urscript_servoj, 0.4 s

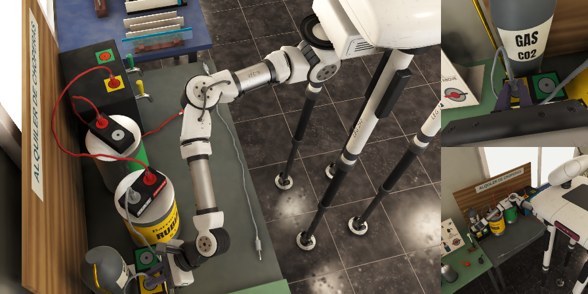R joints -7 97 -112 84 -132 73 -77, 810 420 188, 76 3 -65, 5 -100 1, 16. Torso joints 665. Base. Camera 708 740 1305, -13 -51 -85, -97 24 0
servoj([-0.1231, 1.6940, -1.9581, 1.4621, -2.3094, 1.2721, -1.3456])
rq_move(219)
set_torso([0.665])
set_base([0.000, 0.000, 0.0000])

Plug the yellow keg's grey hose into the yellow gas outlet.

servoj([-0.1388, 1.6414, -1.9823, 1.4143, -2.3168, 1.2335, -1.3446])
rq_move(254)
